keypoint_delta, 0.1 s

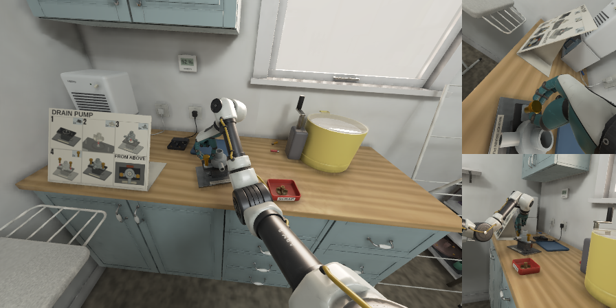R -83 381 555, 1 100 0, -99 1 12, 23, tips 16 27 125, 24 65 125, 7 64 126, -10 40 66, -21 39 59. Base. Head -32 28. Camera 504, 3 55 83, 100 -5 0

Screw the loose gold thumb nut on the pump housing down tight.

R501500500480501496515500504t500512497i499495499m499496498r500500498l500501498 B500500500
